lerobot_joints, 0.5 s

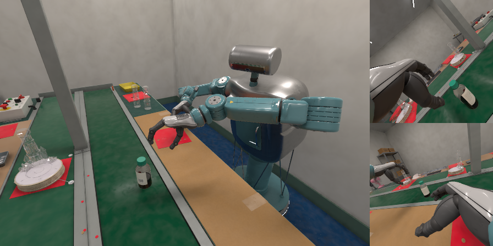R joints 77 58 -50 139 46 -51 111, 535 -71 139, 10 88 -47, 99 -11 0, 88, tips 15 -5 124, 21 98 125, 5 98 125. L joints 145 38 -114 103 49 -44 77, 722 127 203, 48 -12 -87, -84 21 -50, 62, tips 15 -8 124, 24 -85 126, 7 -86 126. Torso joints 78. Camera 896 640 567, -40 -78 -47, -89 46 -2
{"right_j1.pos": 76.5, "right_j2.pos": 57.8, "right_j3.pos": -50.4, "right_j4.pos": 139.1, "right_j5.pos": 46.4, "right_j6.pos": -50.8, "right_j7.pos": 110.6, "right_grip.pos": 92, "right_thumb_x.pos": 14.7, "right_thumb_y.pos": -4.9, "right_thumb_z.pos": 123.8, "right_index_x.pos": 21.4, "right_index_y.pos": 98.5, "right_index_z.pos": 125.4, "right_middle_x.pos": 4.6, "right_middle_y.pos": 98.1, "right_middle_z.pos": 125.3, "left_j1.pos": 144.7, "left_j2.pos": 38.4, "left_j3.pos": -114.2, "left_j4.pos": 102.9, "left_j5.pos": 49.3, "left_j6.pos": -44.3, "left_j7.pos": 76.7, "left_grip.pos": 65, "left_thumb_x.pos": 15.0, "left_thumb_y.pos": -8.2, "left_thumb_z.pos": 124.4, "left_index_x.pos": 23.9, "left_index_y.pos": -84.8, "left_index_z.pos": 125.7, "left_middle_x.pos": 6.6, "left_middle_y.pos": -85.6, "left_middle_z.pos": 125.6, "t1.pos": 77.6}

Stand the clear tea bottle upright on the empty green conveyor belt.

{"done": true}
